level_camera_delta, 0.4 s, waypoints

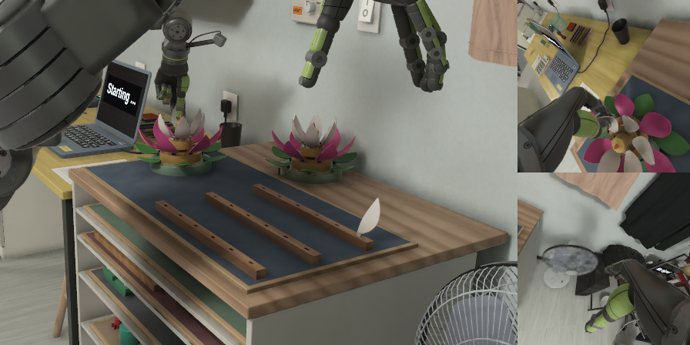R 111 106 680, 0 100 -1, 99 0 17, 96, tips 15 -12 123, 21 106 124, 4 106 125, -13 107 122, -28 104 102. L -180 367 1640, 4 96 -29, 24 -29 -93, 0, tips 15 -40 124, 24 -51 126, 6 -53 124, -10 -43 56, -22 -42 51. Base. Camera 493, 1 29 96, 100 -4 0

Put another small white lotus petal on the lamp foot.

R500500500500500500500 L499504499510501502500t501490496i499505498m500504498r500500500l500500500 B500500500
